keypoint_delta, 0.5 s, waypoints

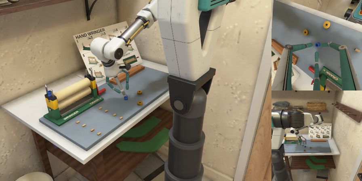R -78 635 1114, 26 91 32, -66 41 -63, 34, tips 0 -24 199, 20 12 199, -20 12 199. Base. Camera 706, -1 49 87, 100 3 0

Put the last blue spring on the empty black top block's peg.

R533491543450541428444501434t500500500i500500500m500500500 B500500500
